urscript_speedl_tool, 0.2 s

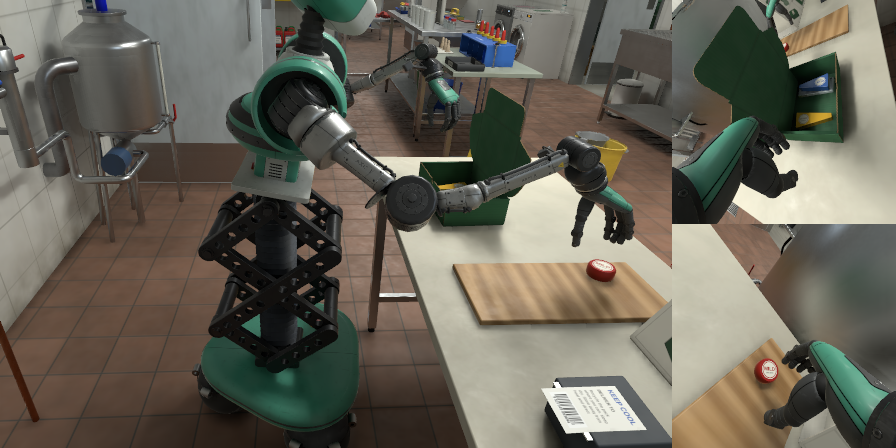R 567 505 873, 3 99 -12, 95 1 32, 75, tips 14 1 125, 21 91 126, 4 92 126, -13 92 122, -27 94 107. L 332 448 1449, -5 100 6, -66 -8 74, 33, tips 15 -23 124, 21 -71 125, 4 -71 125, -13 -72 122, -28 -74 109. Base. Camera 1402, 2 49 87, 100 -3 0

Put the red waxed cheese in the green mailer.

speedl(in_tool([-0.040, 0.066, 0.023, 0.02, -0.01, 0.12]), a=5) # right
rq_move(56) # right
set_thumb([0.000, 0.000, 0.000]) # right
set_index([0.000, 0.000, 0.000]) # right
set_middle([0.000, 0.000, 0.000]) # right
set_ring([0.000, 0.000, 0.000]) # right
set_little([0.000, 0.000, 0.000]) # right
speedl(in_tool([0.000, 0.000, 0.000, 0.00, 0.00, 0.00]), a=5) # left
rq_move(167) # left
set_thumb([0.000, 0.000, 0.000]) # left
set_index([0.000, 0.000, 0.000]) # left
set_middle([0.000, 0.000, 0.000]) # left
set_ring([0.000, 0.000, 0.000]) # left
set_little([0.000, 0.000, 0.000]) # left
set_base([0.000, 0.000, 0.00])
